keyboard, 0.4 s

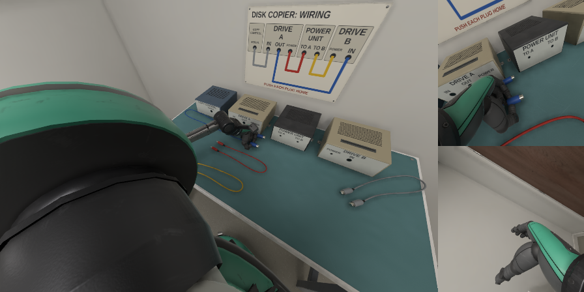R 509 26 -269, 36 -17 92, 93 8 -35, 96, tips 15 -12 123, 21 106 124, 4 106 125, -13 107 122, -28 104 102. L 106 509 435, 23 96 -18, -58 -1 -81, 4, tips 18 -32 106, 18 -59 107, 6 -43 72, -10 -40 64, -21 -39 58. Base. Head 50 45. Camera 506, -6 75 65, 100 8 0

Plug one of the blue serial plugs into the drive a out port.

L> a2 r27 w1 k1 q2 j1 x4 thumb 1 -12 -6 index 3 11 -7 middle 0 0 -3 ring 0 0 -3 little 1 0 -2
